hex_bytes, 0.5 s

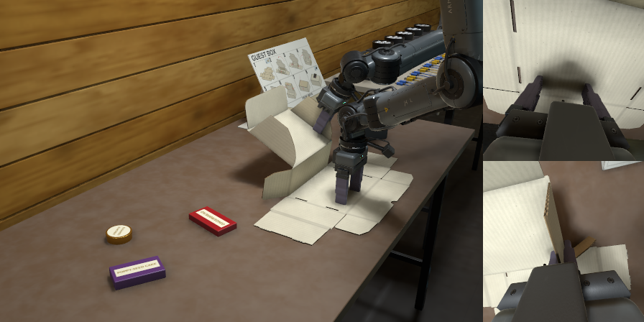R 230 491 1392, -35 91 24, 56 0 83, 6. L 281 596 1182, 0 100 0, 56 0 83, 80. Base. Camera 611, 0 39 92, 100 -1 0

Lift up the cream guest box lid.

8697FC8208067E97F891E800800800800800800276800800800
